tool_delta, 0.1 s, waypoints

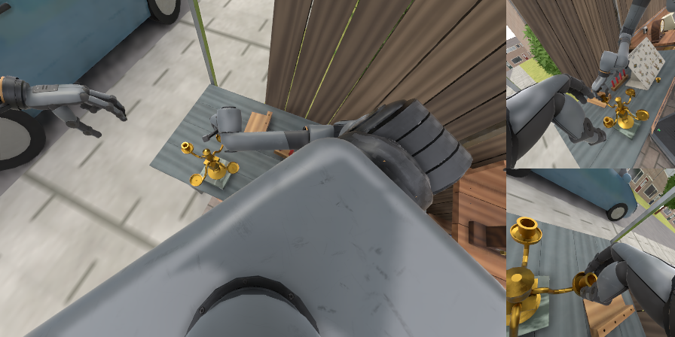R -137 622 400, 0 100 -4, -49 3 87, 23, tips 16 26 124, 25 67 125, 6 66 125, -14 43 56. L -395 384 281, 30 95 -10, -80 20 -57, 67, tips 17 -5 124, 27 -88 125, 6 -88 125, -13 -41 67. Base. Head -35 69. Camera 831, 0 93 36, 100 0 0

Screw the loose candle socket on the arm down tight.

R499499501500500471502t499498500i500501500m500502500r500500500 L500500500499500500501t500500500i500500500m500500500r500500499 B500500500
